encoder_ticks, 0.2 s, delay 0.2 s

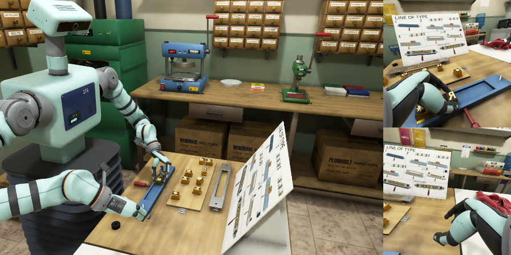R joints 10 75 -25 131 47 -50 109, 423 -246 100, 20 59 -79, 95 -31 1, 22, tips 13 15 105, 13 64 105, 5 37 62. L joints 19 33 -45 126 33 -71 99, 376 18 32, 1 -62 -78, -100 -1 0, 13, tips 13 -22 105, 13 -57 106, 6 -38 52. Torso joints 293. Base. Camera 705 -784 631, -23 89 -40, 97 25 1
2165,2901,1764,3542,2578,1478,3289,22,13,15,105,13,64,105,5,37,62,2261,2421,1532,3478,2421,1240,3173,13,13,-22,105,13,-57,106,6,-38,52,293,0,0,2048

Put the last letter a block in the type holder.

2164,2902,1764,3543,2578,1478,3289,22,13,15,105,13,63,105,5,36,62,2275,2422,1547,3506,2457,1193,3189,19,13,-18,104,13,-62,105,6,-36,58,293,0,0,2048
